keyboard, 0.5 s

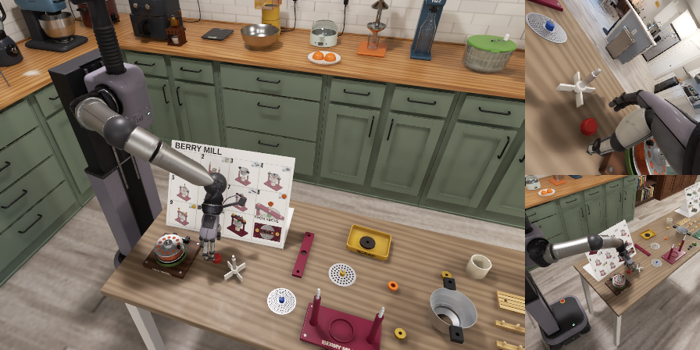R -160 860 684, 0 100 0, -22 0 -98, 68, tips 13 -2 105, 20 77 105, 5 80 105, -8 34 55. Base. Camera 921, -1 64 77, 100 1 0

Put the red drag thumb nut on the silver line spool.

> d1 f39 w1 x26 thumb 0 9 0 index 0 -7 0 middle 0 -10 0
